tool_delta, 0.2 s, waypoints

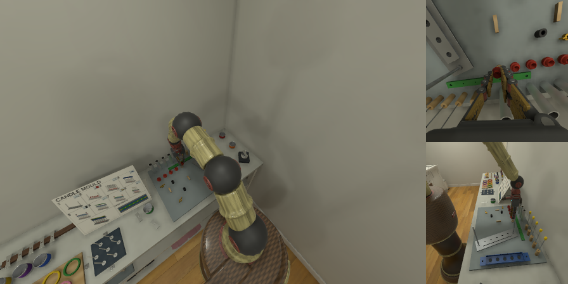R -247 965 619, 1 100 1, -86 1 -51, 19. Base. Camera 1054, 0 76 65, 100 0 0

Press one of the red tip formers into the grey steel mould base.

R510470459500501506493 B500500500
